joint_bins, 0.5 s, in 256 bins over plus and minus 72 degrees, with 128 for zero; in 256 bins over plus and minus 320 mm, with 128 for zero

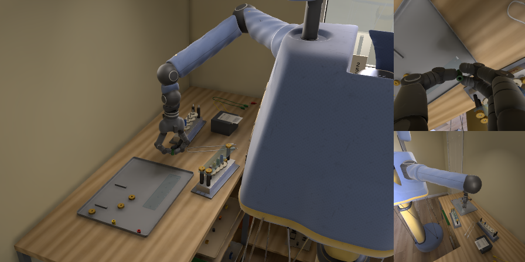R joints 89 57 -114 117 -67 -11 -77, 607 -345 126, 0 1 -100, -70 -71 -1, 3, tips 0 -15 158, 15 9 159, -15 13 161. Torso joints 845. Base. Camera -69 1045 1127, 32 -80 -50, -93 -38 1

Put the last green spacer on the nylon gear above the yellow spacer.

128 144 133 111 126 136 150 0 128 128 128 128 128 128 128 128 128 128 128 128 128
